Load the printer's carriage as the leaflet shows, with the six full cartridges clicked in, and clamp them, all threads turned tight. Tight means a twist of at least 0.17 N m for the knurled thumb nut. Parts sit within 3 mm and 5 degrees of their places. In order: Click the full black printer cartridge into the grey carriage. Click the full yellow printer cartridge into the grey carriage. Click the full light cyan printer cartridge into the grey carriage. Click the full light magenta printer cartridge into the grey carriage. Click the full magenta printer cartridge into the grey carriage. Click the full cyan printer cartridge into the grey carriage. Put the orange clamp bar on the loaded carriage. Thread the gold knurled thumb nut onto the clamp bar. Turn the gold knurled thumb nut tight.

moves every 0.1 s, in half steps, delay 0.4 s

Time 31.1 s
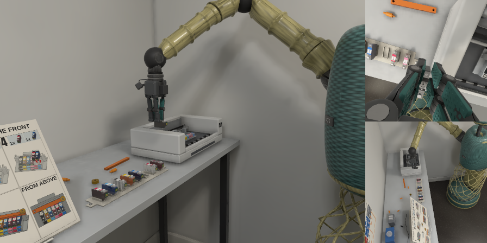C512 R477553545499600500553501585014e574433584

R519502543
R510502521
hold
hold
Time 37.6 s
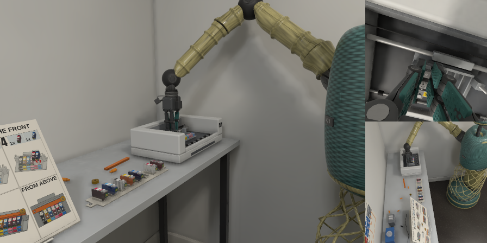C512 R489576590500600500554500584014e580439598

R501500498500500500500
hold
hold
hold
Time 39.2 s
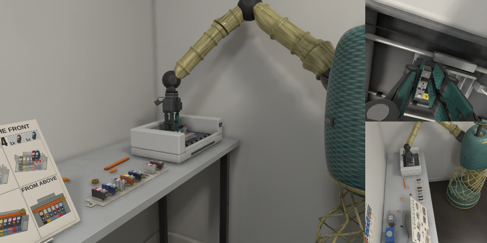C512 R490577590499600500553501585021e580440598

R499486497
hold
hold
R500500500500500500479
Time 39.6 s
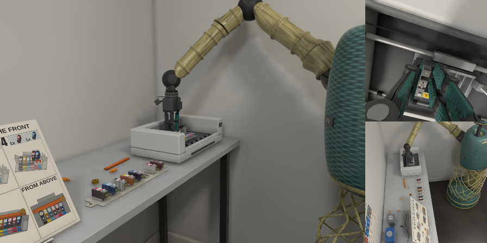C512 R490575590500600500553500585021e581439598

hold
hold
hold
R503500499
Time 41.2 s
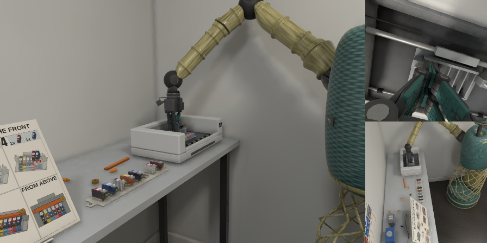C512 R492578589500600500553500585000e580439598

R499470497
R497440487e522472491
R494422472500500500508e521464479
R480432446e502468465
R466450419500500500512e481474453
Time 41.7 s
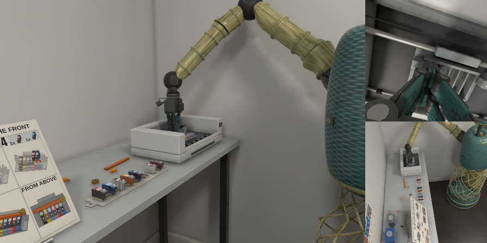C512 R492577589500600500553500585000e581438598

R462468405e467482446
R462478401501500498506
R462484401e462508468
R460490400498500499506e462514473
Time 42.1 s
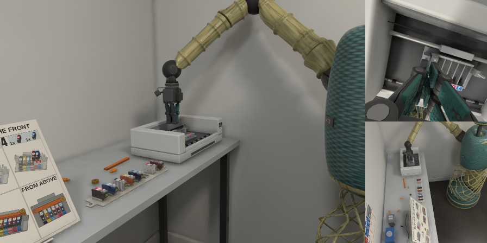C512 R489563580500600500553500585009e582431591

R461496403497500501500e457508456
R461498398499500502505e455504442
R462500397e455506438
R463504397500500500504e452516448
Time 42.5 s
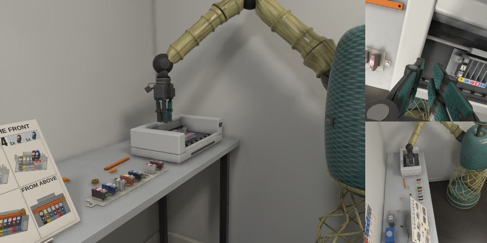C512 R480558559501600501553499585022e574431581

R460508400e452522452
R459512402497500501500e451524449
R462514401e452536461
R462516401e452538461
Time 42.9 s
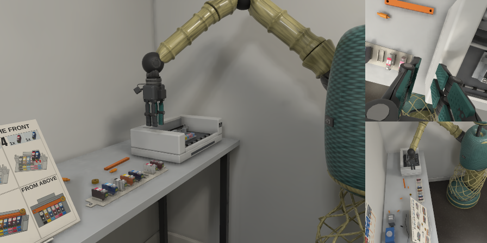C512 R472558537500600501553499585033e564433568

R463524404e451536445
R463528404e453532432
R464534405e454538431
R466542410e455542433
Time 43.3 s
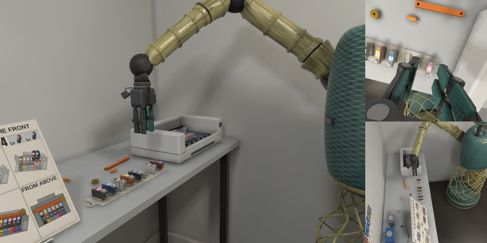C512 R463561515501600500553499585034e553440558

R472558430e458546444
R479566452e465546458
R490560475e476538477
R497546492e485526490
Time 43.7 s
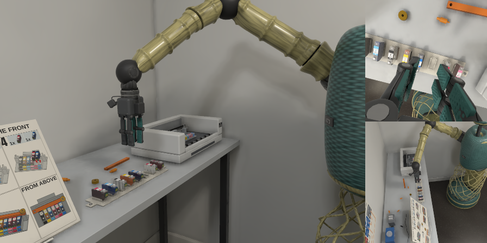C512 R455567495501600500553499585034e543448543

R501524503
hold
R502500501500500500500
hold
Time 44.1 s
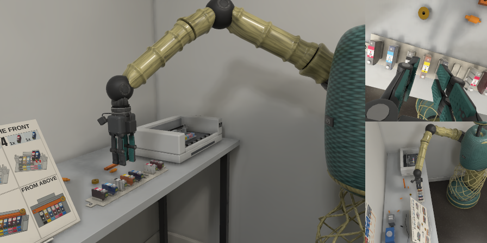C512 R451580486501600500553500585034e537457537

R500502500500500500493
R501518503
R501534503500500500492
R501540503
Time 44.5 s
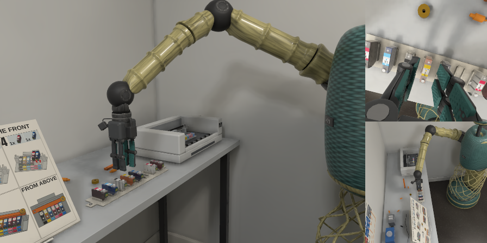C512 R451582486500600500553500585034e536457537

R499532502
R502520501e495508493
hold
hold
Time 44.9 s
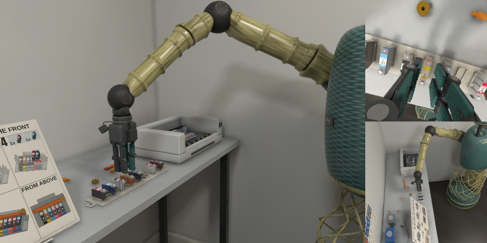C512 R451587486500600500553500585023e535461537

R501498498500500500477
hold
hold
hold
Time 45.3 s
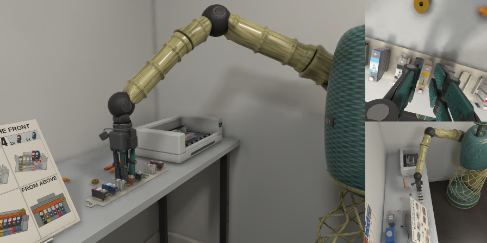C512 R451591487500600500553500585023e534462536

hold
hold
hold
hold
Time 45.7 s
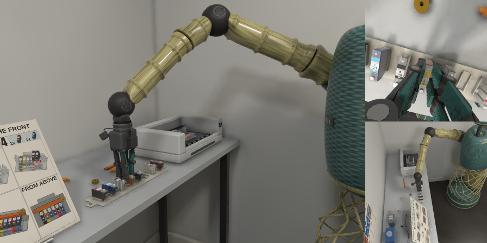C512 R451591486500600500553500585014e534462536

hold
R502500501
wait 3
R500480500
R501458503
R502432505e522462511
R505420512e527452513
R511414528e535448528
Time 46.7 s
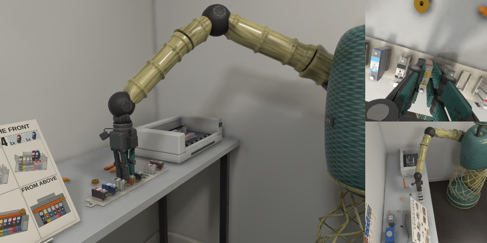C512 R451591486500600500553500585014e535461537

R518420545e540448542
R525434559e540454551
R525452562e536462549
R520468550
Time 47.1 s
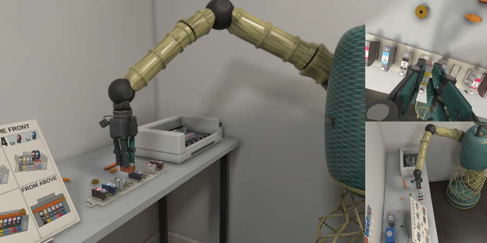C512 R452576488500600500553500585014e540451541

R514480536
R507490517
hold
hold
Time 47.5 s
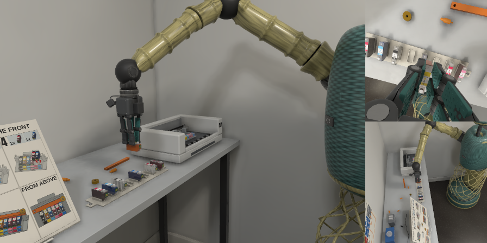C512 R457563501500600500553500585014e548443551

hold
hold
Re503486475
Re507472450
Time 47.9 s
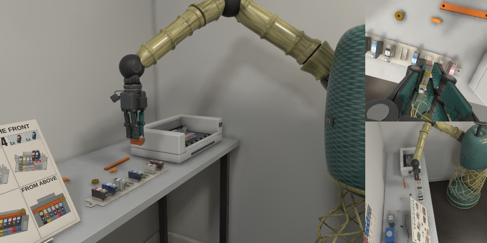C512 R458561504500600500553500585014e549442553

Re509470440
Re508472439
Re508476439
Re508480439
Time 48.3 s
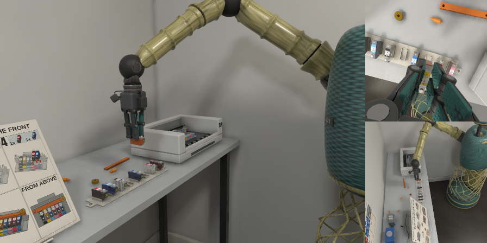C512 R458561504500600500553500585014e550439548

R500500500e507484445
Re503490466
hold
hold
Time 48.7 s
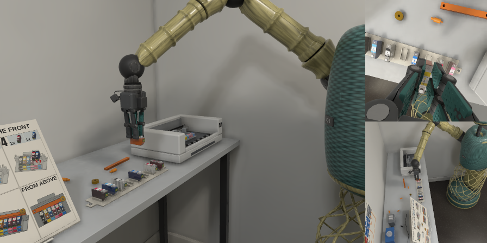C512 R458561504500600500553500585014e552434535

hold
hold
R509492518e507496530
R519486543e517492566
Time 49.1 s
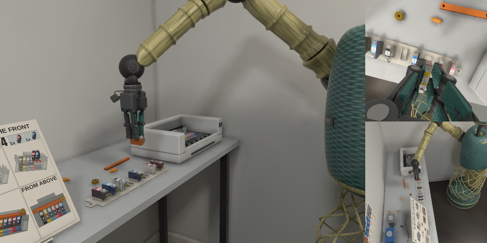C512 R458561504500600500553500585014e552433530

R528478570e528492603
R535476587e535498629
R538476595e542508645
R540480600e546516643
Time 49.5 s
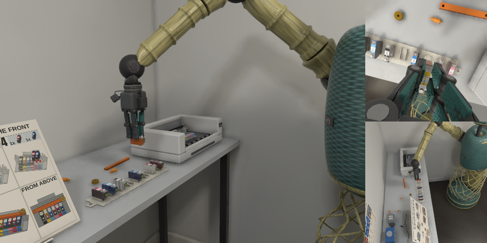C512 R460560507500600500553500585014e554432537

R541484603e550510616
R542488601e553498586
R542492601e552494570
R542494601e553496564
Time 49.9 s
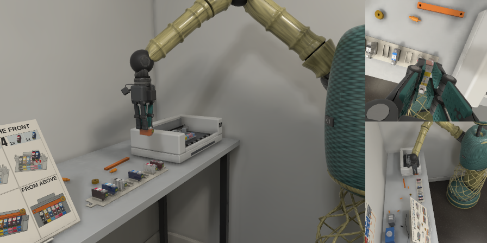C512 R467555525500600500553500585014e563433566

R541498603e554500562
R541502603e554504562
R541506603e552506561
R541510603e551510559
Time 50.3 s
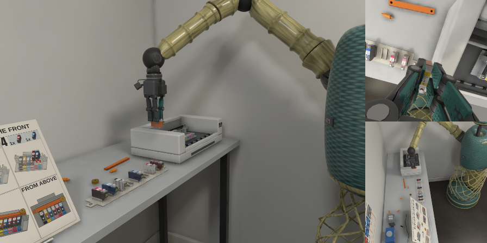C512 R476553548500600499553501585014e574432584

R541518603e549514555
R539528597e543518552
R534544581
R525558559
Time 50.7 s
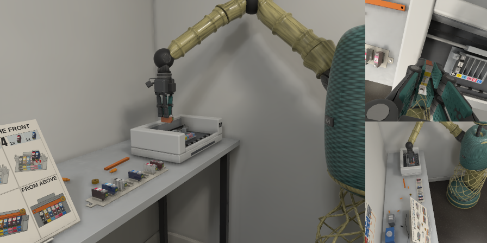C512 R485554570500600499553501585014e586434598

R505502509
hold
hold
hold
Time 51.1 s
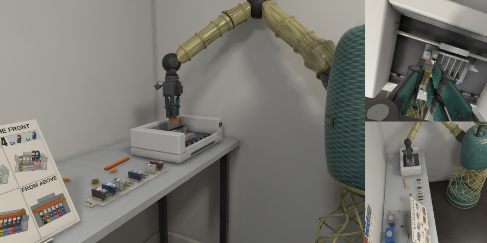C512 R490558583501600500553500585014e591436603

hold
R501498498e496492489
Re490474466
Re483464449
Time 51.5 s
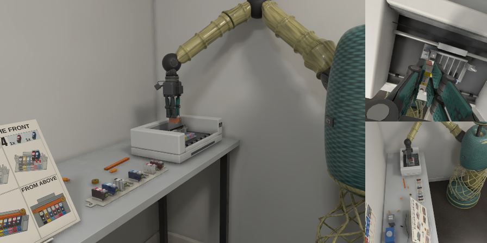C512 R491558585501600500553500585014e591437604

R498498495e480462441
Re477464438
Re479468438
Re478470440
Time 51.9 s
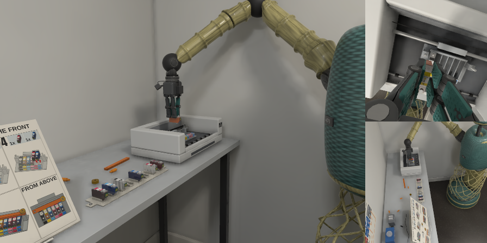C512 R491558585501600499553500585014e589432598

Re480474441
Re480476441
Re478480440
Re479482443
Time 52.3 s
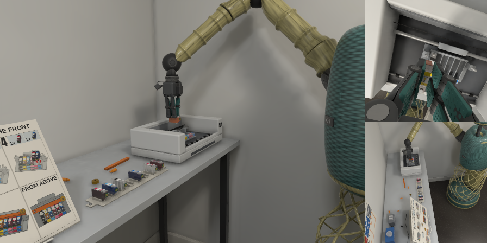C512 R491558585501600499553500585014e585425585

R500500500e484490461
Re493496483
hold
hold
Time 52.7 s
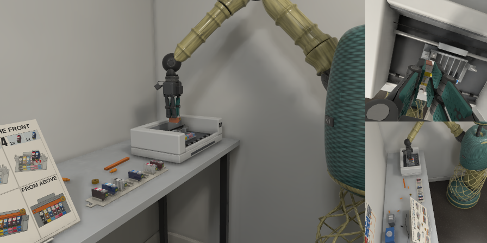C512 R491558585501600499553500585014e580421573

hold
R502502501
R506512510e505510522
R510524521e508518546
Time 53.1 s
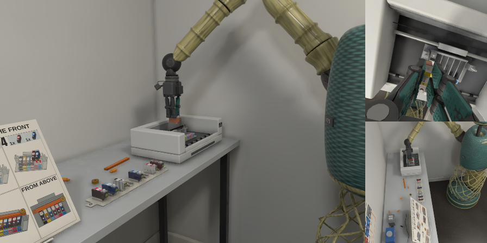C512 R491558585501600500553500585014e580420571

R514536531e512528566
R515542534e515536574
R511540523501500503500e513536564
R505530512e507528546
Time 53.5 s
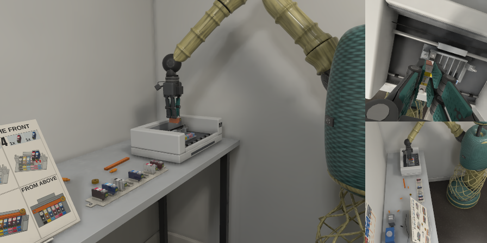C512 R492560586501600500553500585014e580422575

R501516503e502516523
hold
hold
hold
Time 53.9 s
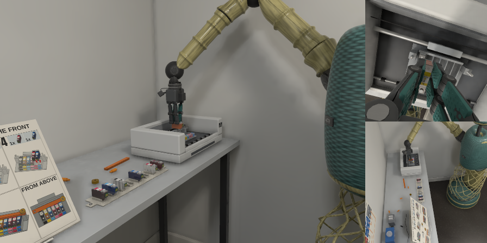C512 R494569592500600500553500585014e583429589

hold
R502512501e501514516
R502522501500502500500e501524530
R502518501e500518522
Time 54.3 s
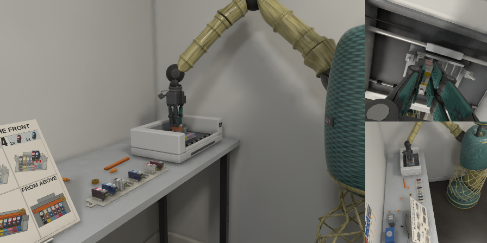C512 R494570592500600500553500585014e583430590

hold
hold
hold
hold
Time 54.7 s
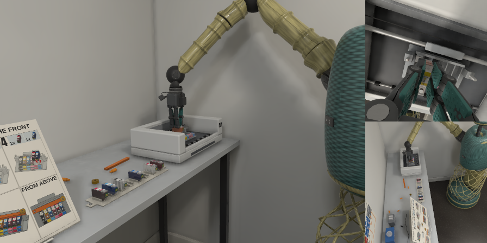C512 R495573593500600500554500584014e583433594

hold
Re494496490
Re485486468
Re478480454
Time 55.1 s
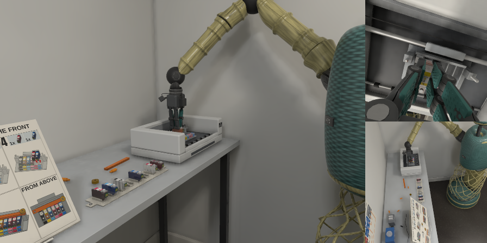C512 R495573592500600500554500584014e583433594

R499500497501500498500e476482448
R501500498e476484448
Re476484448
Re479486456
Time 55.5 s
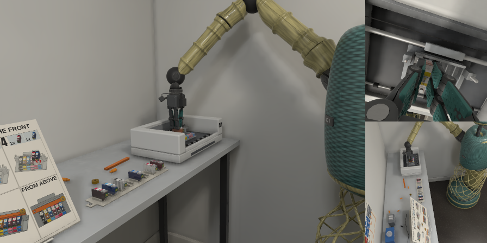C512 R495573593500600500554500584014e580431588

hold
hold
hold
hold
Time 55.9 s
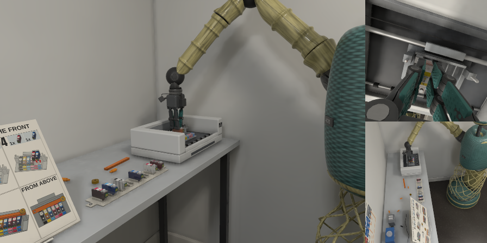C512 R495573593500600500554500584014e575427578

R498500499
R498502499499498502500e505506513
R498506499e506508519
R500510500e503508517
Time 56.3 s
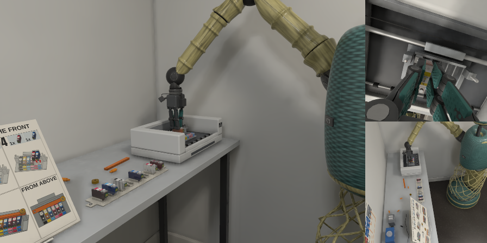C512 R495573593500600500554500584014e575427577

R500512500e498508513
R501510498e499508511
R501510498e499508511
R500512500e499510511
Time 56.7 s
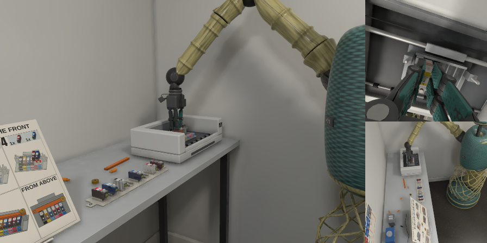C512 R494574593500600500553501585014e576429580

R498512499e499510511
Re499506506
R500504500
hold
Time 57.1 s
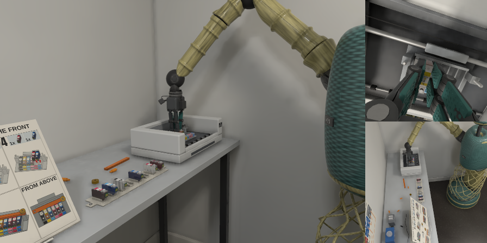C512 R494576593500600500553500585014e575430582

hold
R500502500500500500510
R500502500500500500507
hold
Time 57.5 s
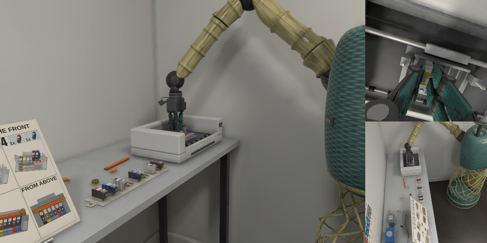C512 R494578593500600500553500585014e575431583

hold
R501500498
R501488498e512498512
R501478498e523498525
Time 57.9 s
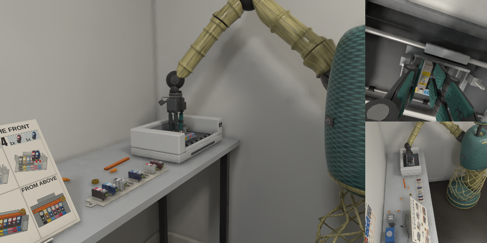C512 R494577593500600499553501585021e575431583

R500480500e522500524
R500490500e514502518
Re506502510
hold
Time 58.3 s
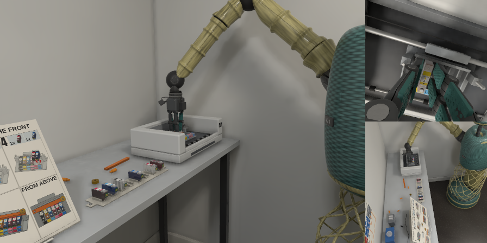C512 R494576593500600499553501585021e578431586

hold
R501498498500500500479
hold
hold
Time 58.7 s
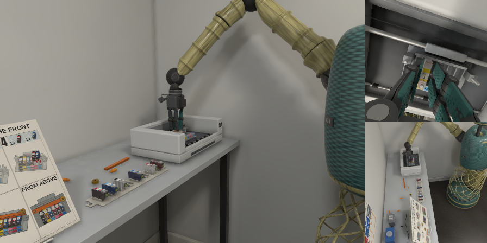C512 R494574593500600499553501585021e580431588

hold
hold
hold
hold
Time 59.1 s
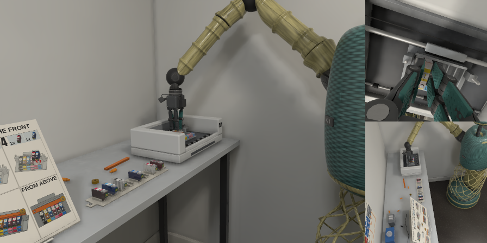C512 R494574593500600499553501585000e580431588

hold
hold
R499498497
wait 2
R500502500
R500508500e498506508
R501514498e499512515
R501518498e500516518
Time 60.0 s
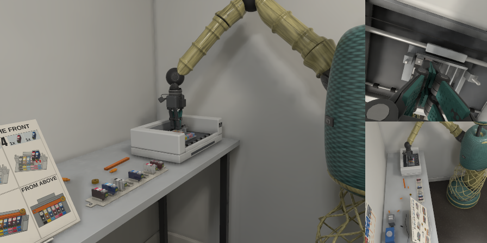C512 R494574592500600499553501585000e580431588

R500518500e500516518
R500520500e499518520
R500524500e497518519
Re497514512
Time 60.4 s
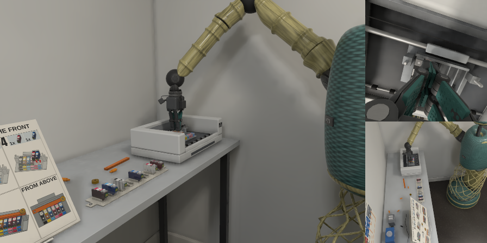C512 R494577592500600499553501585000e579434591

R502516501
hold
hold
R502494501e515502514
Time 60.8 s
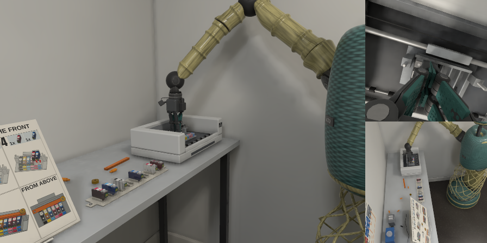C512 R494578592500600499553500585000e580436594

R502468501e531498527
R499432497e549490533
R496410485501500503508e550482525
R484422454
